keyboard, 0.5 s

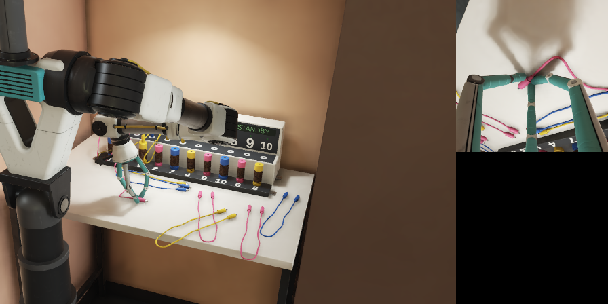R -231 856 1410, 26 96 -3, -1 4 100, 5, tips 0 -18 196, 3 2 195, -5 2 197. Base. Camera 864, 3 43 90, 100 -8 0

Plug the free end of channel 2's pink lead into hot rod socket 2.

> r14 z26 thumb 0 3 -1 index -4 -1 -2 middle 3 -2 -2
